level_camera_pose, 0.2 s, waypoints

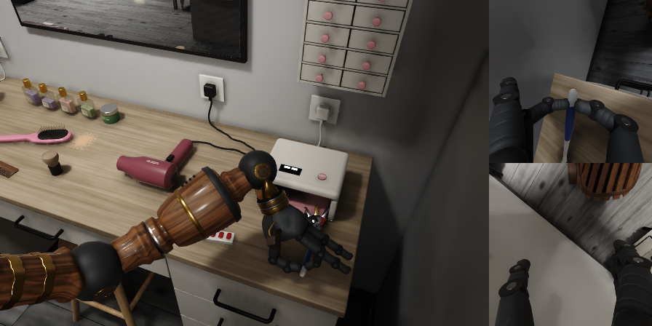R 40 766 -169, 0 100 0, -41 0 91, 126, tips 0 -75 145, 23 74 147, 0 74 147, -23 74 147. L 123 657 416, 43 78 -46, -84 53 13, 6, tips 0 14 129, 23 -87 141, 0 -9 131, -23 -87 141. Camera 1492, 0 66 75, 100 0 0
R510691208500600500459500591126t500500500i500500500m500500500r500500500 L531664354543578454416553513006t500500500i500500500m500500500r500500500

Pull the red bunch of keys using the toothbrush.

R510692208 L528662353541584465415550520000t500484488i500498499m500521487r500498499
